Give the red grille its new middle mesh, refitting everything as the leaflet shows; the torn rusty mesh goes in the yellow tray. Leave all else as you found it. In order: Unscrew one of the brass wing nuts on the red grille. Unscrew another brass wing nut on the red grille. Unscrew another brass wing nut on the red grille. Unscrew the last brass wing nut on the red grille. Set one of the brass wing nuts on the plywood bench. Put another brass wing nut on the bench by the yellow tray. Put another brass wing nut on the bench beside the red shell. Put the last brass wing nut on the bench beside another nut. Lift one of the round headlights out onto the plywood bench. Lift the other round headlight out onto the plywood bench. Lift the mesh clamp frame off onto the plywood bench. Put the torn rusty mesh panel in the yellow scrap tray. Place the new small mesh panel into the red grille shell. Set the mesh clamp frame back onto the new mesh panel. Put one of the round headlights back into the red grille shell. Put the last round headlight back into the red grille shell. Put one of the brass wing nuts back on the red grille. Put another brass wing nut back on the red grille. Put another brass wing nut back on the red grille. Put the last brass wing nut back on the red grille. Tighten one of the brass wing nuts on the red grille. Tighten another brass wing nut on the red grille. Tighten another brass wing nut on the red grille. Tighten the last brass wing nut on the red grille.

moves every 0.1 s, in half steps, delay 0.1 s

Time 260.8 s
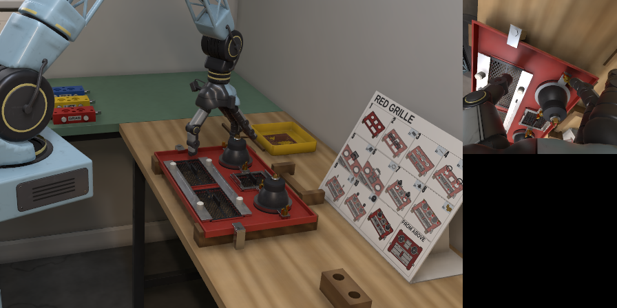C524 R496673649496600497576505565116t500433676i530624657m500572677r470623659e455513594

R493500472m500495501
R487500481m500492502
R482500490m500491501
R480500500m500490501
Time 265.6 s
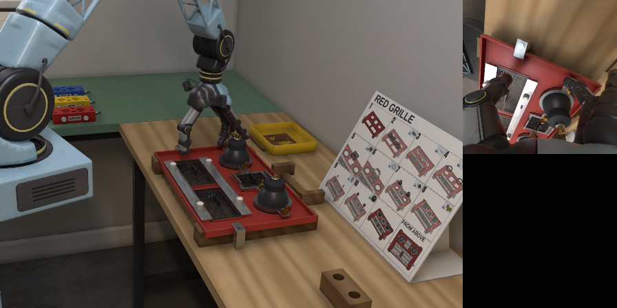C524 R490674652496600497577505564102t500432676i530624657m500558679r470623659e452512596

R523498498m500509499
R524496491m500509499
R516496489m500509499
R507498493m500507499
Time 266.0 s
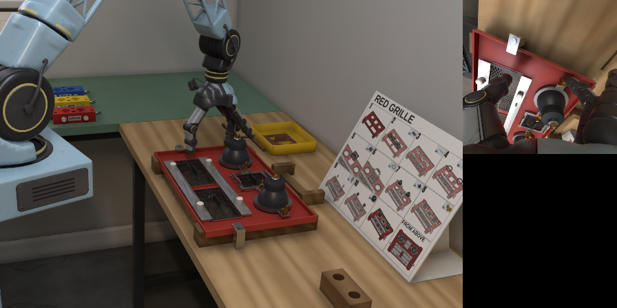C524 R494674652496600497576505565108t500433676i530624657m500564679r470623659e454514596

hold
Rm500503499
Rm500501499
R505498495m500500499
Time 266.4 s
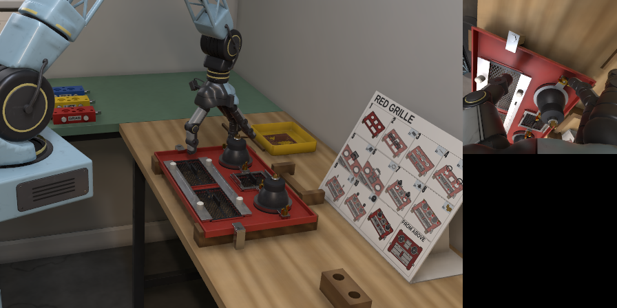C524 R494674652496600497576505565112t500433676i530624657m500569678r470623659e454513596

R510498492
R510498490m500499500
R506500489
R505500487m500498501
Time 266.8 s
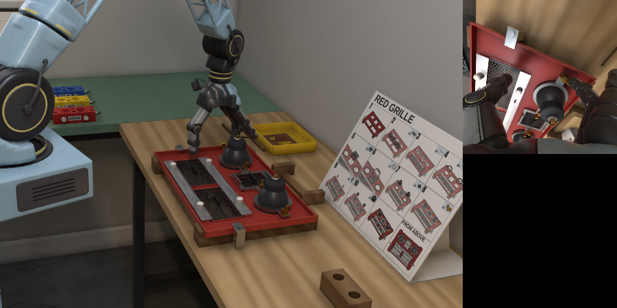C524 R496673651496600497576505565113t500433676i530624657m500569677r470623659e455513595

R505500487m500497501
R503500486m500496501
R498500487m500495501
R496500487m500494501
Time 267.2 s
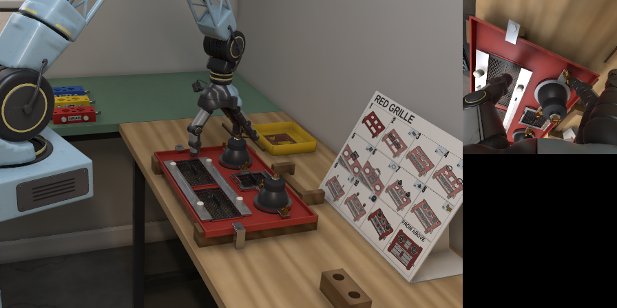C524 R497673649496600497576505565113t500433676i530624657m500570678r470623659e455513594

R496500487m500493501
R494500489m500492501
R490500490m500491501
R487500491
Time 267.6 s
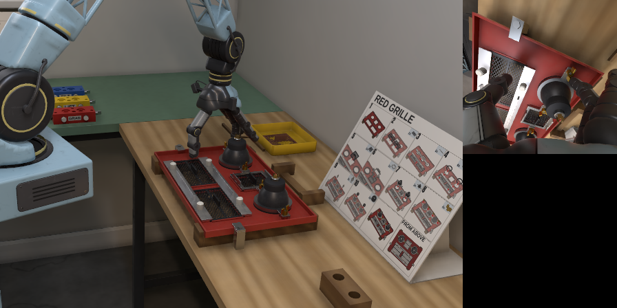C524 R496673646496600497576505565113t500433676i530624657m500570678r470623659e455512593

R487500491m500490501
R500500500500500500500m500489501
R504500501m500488501
R500500498m500489501
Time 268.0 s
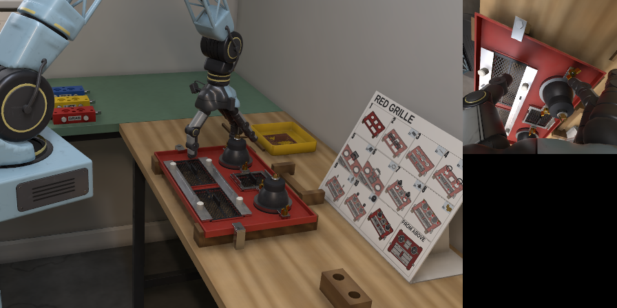C524 R495673646496600497576505564110t500433676i530624657m500566678r470623659e454511593

hold
hold
hold
R491500496498498502500
R486502497
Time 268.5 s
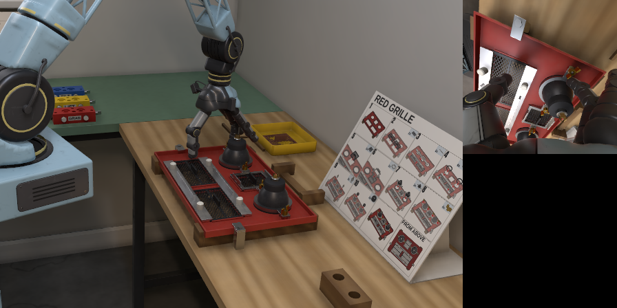C524 R496673646496600497577505564109t500433676i530624657m500565678r470623659e455511592

R484502497
R484502497
hold
R490500500
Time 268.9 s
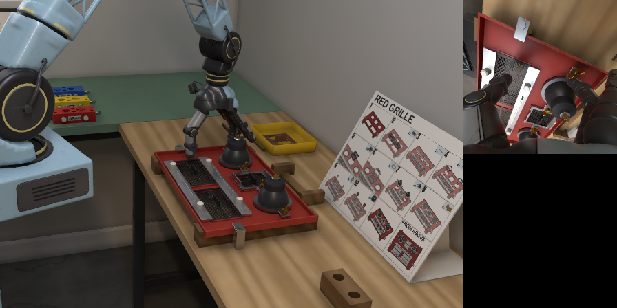C524 R494673645496600496577505564112t500433676i530624657m500568678r470623659e454511593

Rm500488501
hold
Rm500487501
R490502500m500486501
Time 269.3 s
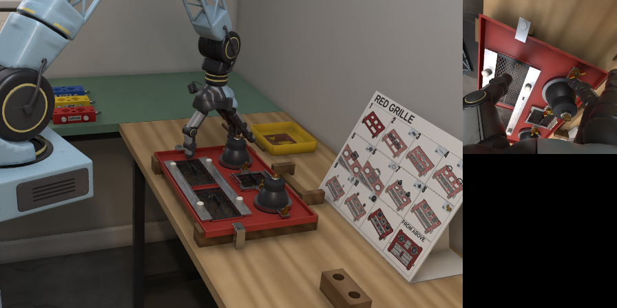C524 R494673645496600496577505564112t500433676i530624657m500568678r470623659e453511593

hold
R490502500m500485501
R490502500500496502500
Rm500484501
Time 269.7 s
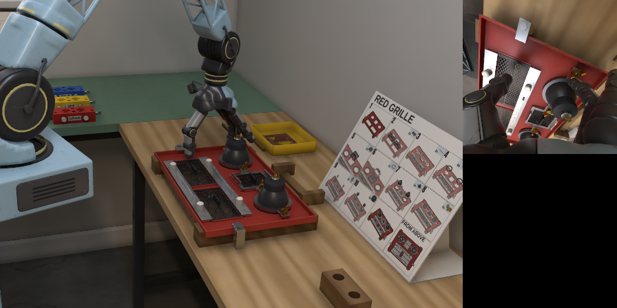C524 R493673645496600496577505564112t500433676i530624657m500568678r470623659e453511593

Rm500483501
R492500500
R500500502m500482501
R505498505
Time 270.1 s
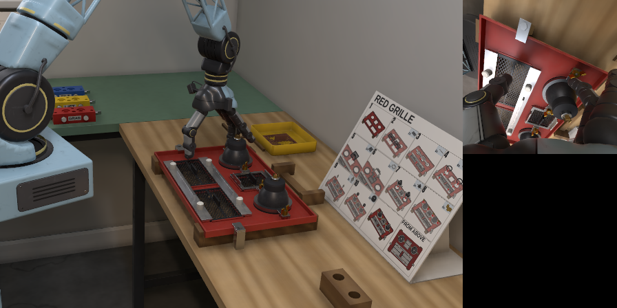C524 R493673645496600497577505564112t500433676i530624657m500568678r470623659e453511593

R507494507m500484500
R507486507m500488500
R501472506m500492500
R495456503m500497500
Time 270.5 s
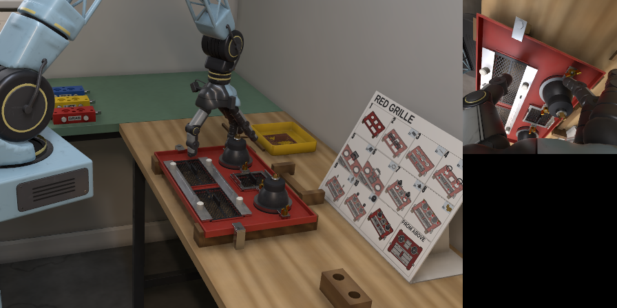C524 R495672646496600496576506564100t500433676i530624657m500556678r470623659e454511593

R488444498m500507500
R479438492t500505500m500506500
R465438489t500502500m500509500
R452440484t500498500m500510500
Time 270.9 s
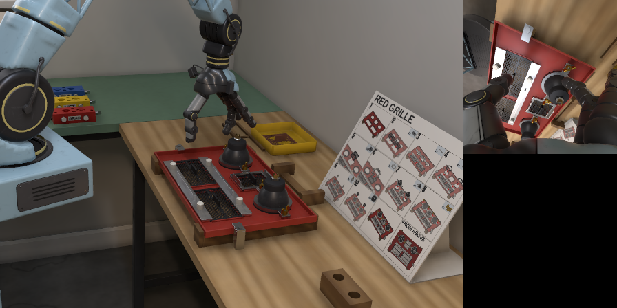C524 R493661646496600496576506565101t500433676i530624657m500557679r470623659e448505587

R441442478t500493500m500512500
R431446476t500490500m500512500
R429448476t500488500m500511500
R435452479t500488500m500511500
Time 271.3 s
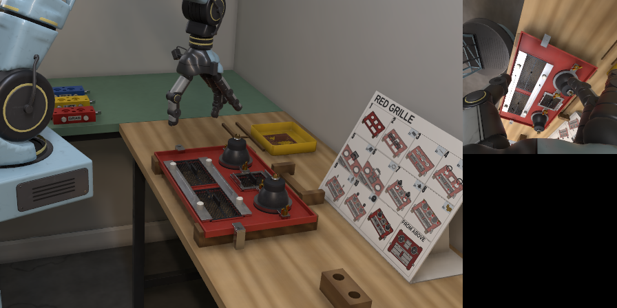C524 R481648641496600497576505565117t500429676i530624657m500570679r470623659e437495577

R450462484t500489500m500511499
R465476489t500487499m500511499
R483488493t500490500m500510500
hold
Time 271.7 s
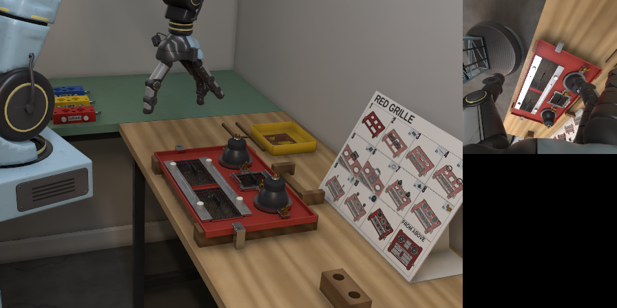C524 R469640637496600497576505565146t500415676i530624657m500584678r470623659e427489569

R502500500t500496500m500502500
hold
Rt500499500
hold
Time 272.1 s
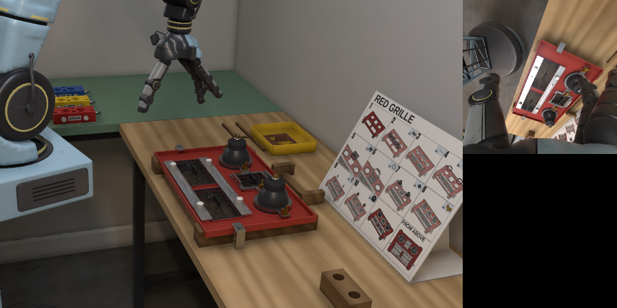C524 R469639637495600496576506565152t500407676i530624657m500590678r470623659e427489569

hold
hold
hold
hold
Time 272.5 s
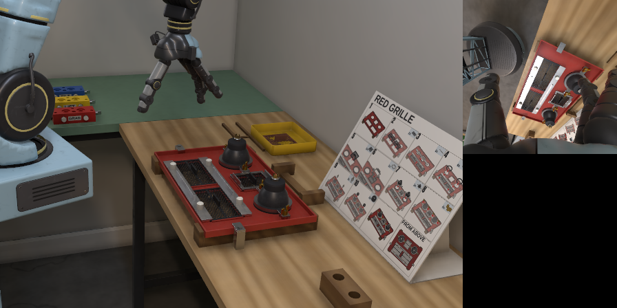C524 R469639637495600496576506565152t500407676i530624657m500590678r470623659e427489569

hold
hold
hold
hold
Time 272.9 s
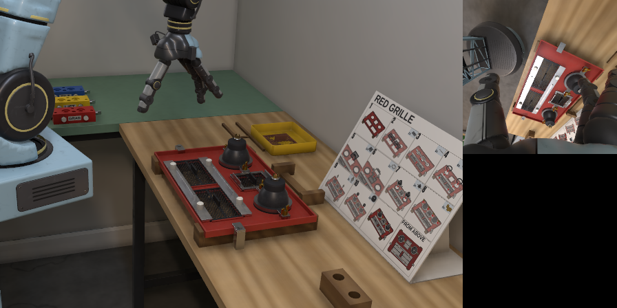C524 R469639637495600496576506565152t500407676i530624657m500590678r470623659e427489569

done
